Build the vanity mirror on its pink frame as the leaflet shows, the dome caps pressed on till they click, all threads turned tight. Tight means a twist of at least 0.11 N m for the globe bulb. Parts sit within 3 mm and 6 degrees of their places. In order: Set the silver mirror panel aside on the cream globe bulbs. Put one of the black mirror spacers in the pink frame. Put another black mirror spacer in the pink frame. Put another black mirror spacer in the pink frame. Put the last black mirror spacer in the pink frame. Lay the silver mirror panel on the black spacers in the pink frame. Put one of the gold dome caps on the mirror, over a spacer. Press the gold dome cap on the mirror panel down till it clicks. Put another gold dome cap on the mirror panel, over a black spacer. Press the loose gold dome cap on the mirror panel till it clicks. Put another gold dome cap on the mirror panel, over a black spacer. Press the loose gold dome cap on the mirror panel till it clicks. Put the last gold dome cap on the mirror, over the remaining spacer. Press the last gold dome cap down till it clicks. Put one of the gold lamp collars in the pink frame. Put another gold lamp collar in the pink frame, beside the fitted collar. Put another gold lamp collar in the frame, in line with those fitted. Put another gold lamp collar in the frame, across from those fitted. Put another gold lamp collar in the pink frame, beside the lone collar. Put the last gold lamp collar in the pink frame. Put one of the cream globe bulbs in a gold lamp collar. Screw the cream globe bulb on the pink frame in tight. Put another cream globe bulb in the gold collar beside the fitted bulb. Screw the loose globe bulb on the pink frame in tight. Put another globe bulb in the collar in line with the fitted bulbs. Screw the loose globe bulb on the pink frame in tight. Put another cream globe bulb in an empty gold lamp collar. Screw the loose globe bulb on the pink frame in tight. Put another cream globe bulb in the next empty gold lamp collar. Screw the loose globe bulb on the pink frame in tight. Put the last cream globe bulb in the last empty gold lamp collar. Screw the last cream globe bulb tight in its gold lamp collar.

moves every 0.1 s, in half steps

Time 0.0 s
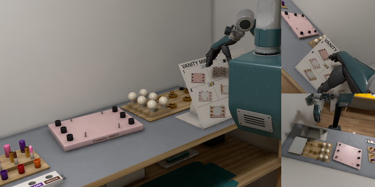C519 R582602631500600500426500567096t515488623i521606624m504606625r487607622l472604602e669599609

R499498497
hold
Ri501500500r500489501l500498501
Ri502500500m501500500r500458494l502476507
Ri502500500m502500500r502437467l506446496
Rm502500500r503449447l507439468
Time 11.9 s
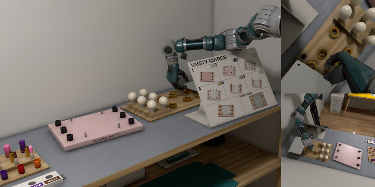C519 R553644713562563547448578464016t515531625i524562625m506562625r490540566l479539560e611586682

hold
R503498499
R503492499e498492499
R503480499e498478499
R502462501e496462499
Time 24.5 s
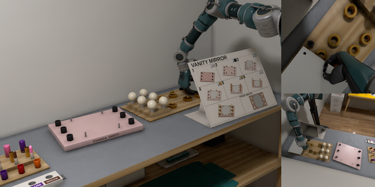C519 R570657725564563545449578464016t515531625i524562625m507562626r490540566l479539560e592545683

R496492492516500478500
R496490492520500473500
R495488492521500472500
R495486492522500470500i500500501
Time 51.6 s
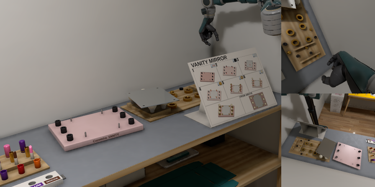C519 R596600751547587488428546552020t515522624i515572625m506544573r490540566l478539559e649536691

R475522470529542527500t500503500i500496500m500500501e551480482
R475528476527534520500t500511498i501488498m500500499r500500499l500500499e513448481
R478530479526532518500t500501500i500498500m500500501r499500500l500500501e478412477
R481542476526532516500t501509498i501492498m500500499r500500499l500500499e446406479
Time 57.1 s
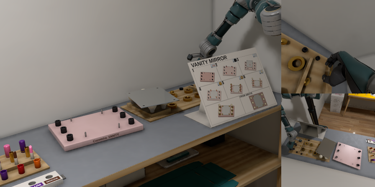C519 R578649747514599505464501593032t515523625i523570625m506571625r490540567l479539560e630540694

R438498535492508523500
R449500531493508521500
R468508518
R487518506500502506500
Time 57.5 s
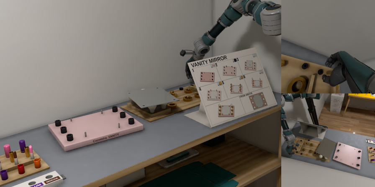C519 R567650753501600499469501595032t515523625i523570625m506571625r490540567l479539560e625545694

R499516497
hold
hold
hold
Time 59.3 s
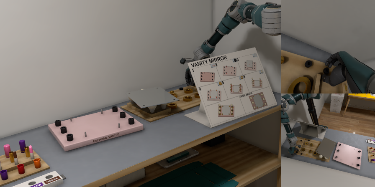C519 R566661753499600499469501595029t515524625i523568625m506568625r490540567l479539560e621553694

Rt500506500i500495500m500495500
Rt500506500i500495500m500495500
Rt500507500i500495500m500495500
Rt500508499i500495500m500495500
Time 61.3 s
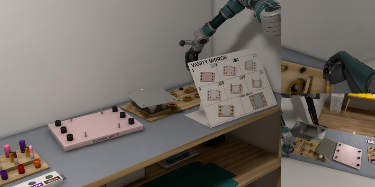C519 R566636753500600500469500595013t515530625i524557626m506559626r490541559l479541553e629536693

Rr500501500
hold
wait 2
B501500500
B508500501
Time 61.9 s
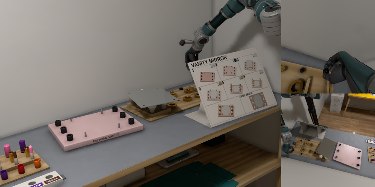C519 R566636753500600499469501595014t515529625i524557626m506559626r490542559l479541553e629536693

B521500501
B537499502
B549499503
B556499505
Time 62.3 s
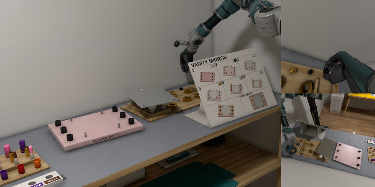C519 R558636748499600499469501595014t515529625i524557626m506559626r490542559l479541553e618536686

B556499504
B550499503
B538499502
B523500502
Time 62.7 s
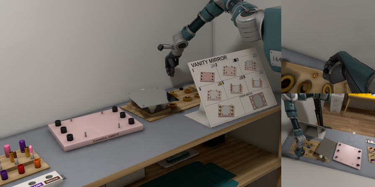C519 R537636734500600500468500595014t515529625i524557626m506559626r490542559l479541553e600536674

hold
hold
hold
R501500498
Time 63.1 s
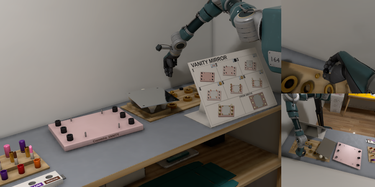C519 R535636732500600499468500595014t515529625i524557626m506559626r490542559l479541553e598536673

hold
hold
Rt500510498
hold
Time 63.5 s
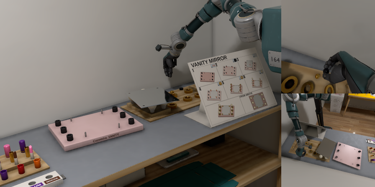C519 R534636732500600499467501595014t515529625i524557626m506559626r490542559l479541553e598536673

hold
hold
R488498487500498500500
R473498475500496500500
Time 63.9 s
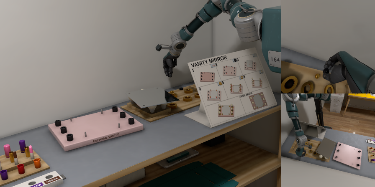C519 R534636732500600499467501595014t515529626i523557626m506559626r490542559l479541553e598536673

R456498458500494500500
R444500449500492500500
R427500434500488500500
R414500423500484500500
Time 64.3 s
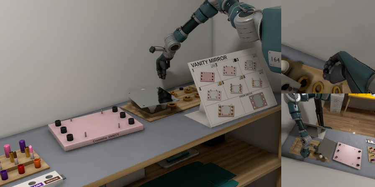C519 R525636724500600499463501593014t515529626i523557626m506559626r490542559l479541553e593536672

R402498414500482500500
R397498410500482500500
R396500407500484500500
R396500407502484501500e438534489
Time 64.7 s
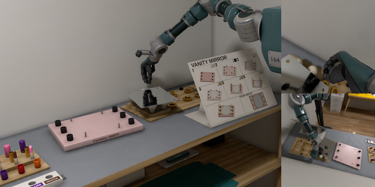C519 R502636705500600499451501587014t515529626i523557626m506559626r490542559l479541553e582539671

R395500409502482501500
R395498409500482500500
R397500410500482500500
R397502410500482500500
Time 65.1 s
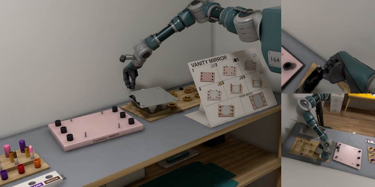C519 R484636689500600499442501581014t515529626i523557626m506559626r490542559l479541553e569546668

R397506410500482500500
R397508410499482502500
R402512414499484502500
R412516422501484503500
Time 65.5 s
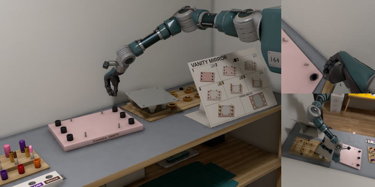C519 R460638669500600499431501572014t515529626i523557626m506559626r490542559l479541553e553554659

R428526436502488501500
R447532452502490501500
R472536472
R492532488499498502500
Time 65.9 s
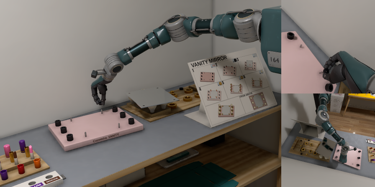C519 R448644659500600500426500567014t515529626i523557626m506559626r490542559l479541553e542561650

R503520499
hold
hold
hold
hold
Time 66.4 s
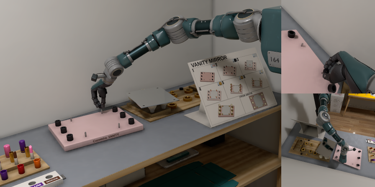C519 R447648659500600500426500567014t515529626i523557626m506559626r490542559l479541553e542562649

hold
R506498500
R508498501
hold
hold
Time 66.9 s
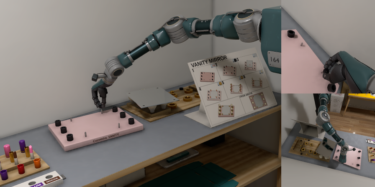C519 R448648659500600499426500567014t515529626i523557626m506559626r490542559l479541553e542562649

hold
R504510501
R503524503
R502532501
R503532497
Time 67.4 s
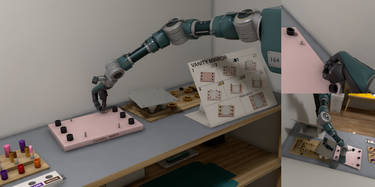C519 R448651660500600499426500567014t515529626i523557626m506559626r490542559l479541553e541564648

R504524500
R504514500
hold
R504500500
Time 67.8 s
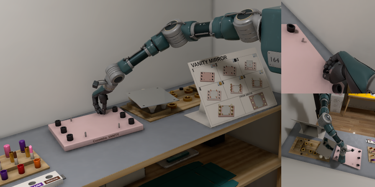C519 R448656659500600499426500567014t515529626i523557626m506559626r490542559l479541553e540566646

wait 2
Rt500505499i500498499m500497499
Rt500499500i500499500m500499500
Ri500501500m500501500
Rt500498500i500502500m500502500
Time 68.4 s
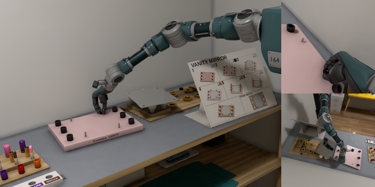C519 R448656660500600499426500567016t515528626i524557626m506560626r490542559l479541553e540566646

Rt500498500i500503500m500503500
Rt500497500i500503500m500503500
Rt500493499i500510499m500507499r500500502l500499502
Rt500491498i500511499m500508499r500498503l500500503
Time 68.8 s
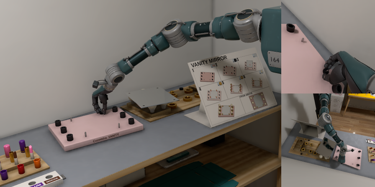C519 R448656660500600499426500567022t515526625i524562626m506564626r490542559l479541553e540566646

Rr500497504l500500503
Rt500497499r500498503l500500503
Rt500502500r500500502
Rt500504500r500500502
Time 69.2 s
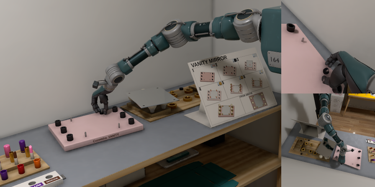C519 R448656660500600499426500567035t515520624i524571625m506570625r490539563l478540557e540566646

Rr500500502l500500501
Rr500500502
R503488497r500501501
R503476497t500501501r500501501l500499501
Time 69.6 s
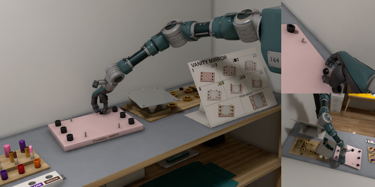C519 R447655659500600499426500567033t515523624i524571625m506570625r490540565l478540558e540566646

R506456500
R514438503500504500500
R534430511500514500500l501500501
R564434522500530500500l501500501
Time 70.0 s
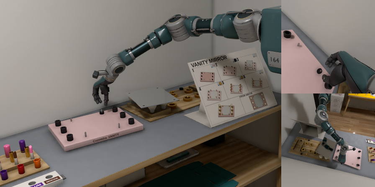C519 R451643661500600500430500571032t515524625i524571625m506570625r490540566l478539559e544560652

R594448535500546500500
R612464544500556500500
R621478548498560499500
R625486549499562497500e555476536
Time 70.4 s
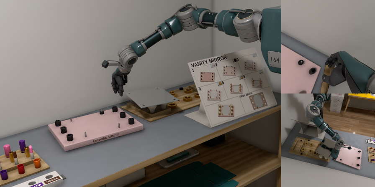C519 R473636670499600500462500592032t515524625i524571625m506570625r490540566l479539560e556552661

R627494550499564497500e554482531
R625498549499564497500e554482527
R624500551501562498500e547480522
R625500549501562498500
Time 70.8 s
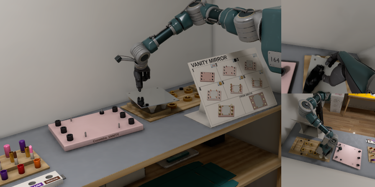C519 R498636680499600500505500600032t515524625i524571625m506570625r490540566l479539560e568547667

R625500549500564500500
R627500550498564499500
R625500549499562497500
R623500548499562497500
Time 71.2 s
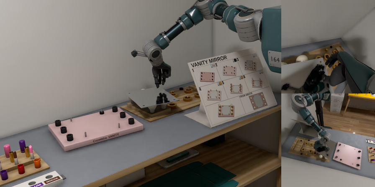C519 R520636689499600500542500591032t515524625i524571625m506570625r490540566l479539560e579542671

R623500548501562498500e551490511
R623500548500562500500e556494510
R623500548500562500500e557494509
R622498550500562500500e555494506
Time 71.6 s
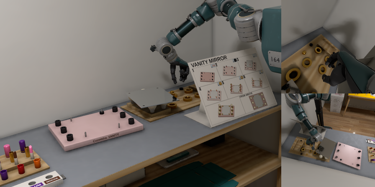C519 R547636701499600501580500560032t515524625i524571625m506570625r490540566l479539560e592539673

R621500548498562499500
R619502547498562499500
R619506547501562498500
R619510547501560498500e546520502
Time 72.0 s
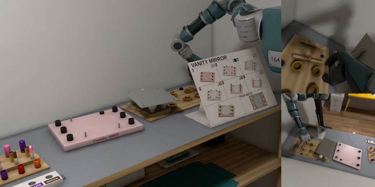C519 R569636710500600500597500525032t515524625i524571625m506570625r490540566l479539560e603538673

R616520544500558500500
R609530541500554500500
R588540533500546500500
R562550521501534498500
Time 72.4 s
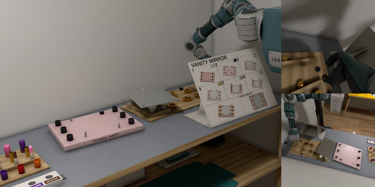C519 R592644720499600500599501484032t515524625i524571625m506570625r490540566l479539560e612545674

R536552512501520498500
R514546503
R503530499
hold
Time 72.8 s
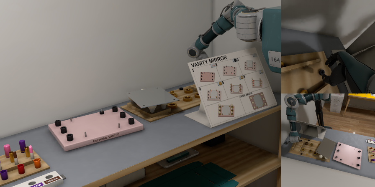C519 R595652721500600500598500479032t515524625i524571625m506570625r490540566l479539560e611553674

hold
R500498496
hold
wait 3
R496498494
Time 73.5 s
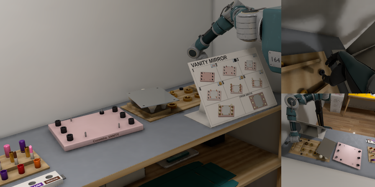C519 R595652721500600501598500479032t515524625i524571625m506570625r490540566l479539560e611553674

hold
hold
hold
R501514498
R500528500
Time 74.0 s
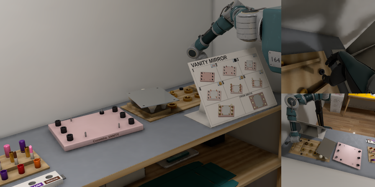C519 R595652721500600501598500479032t515524625i524571625m506570625r490540566l479539560e610554675

R498536499
R499532497
R500524496
R500514496
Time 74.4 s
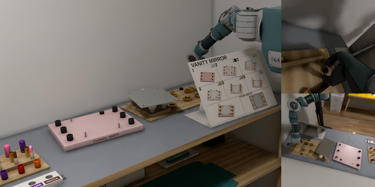C519 R595659721500600500598500479032t515524625i524571625m506570625r490540566l479539560e608559675

R501506498
hold
hold
hold
Rt501506500i500496500m500495500
